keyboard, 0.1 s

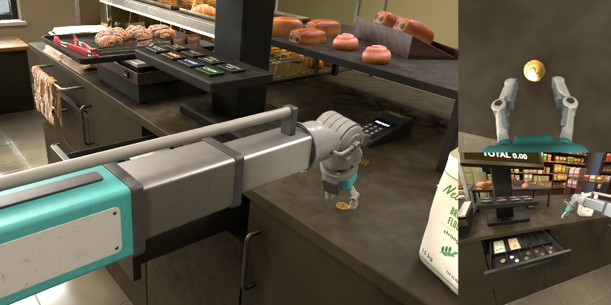R 260 472 811, 27 89 36, 80 0 -60, 40. Camera 1499, 2 42 91, 100 -6 0

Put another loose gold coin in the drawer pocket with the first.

> d3 f2 w3 k2 j1
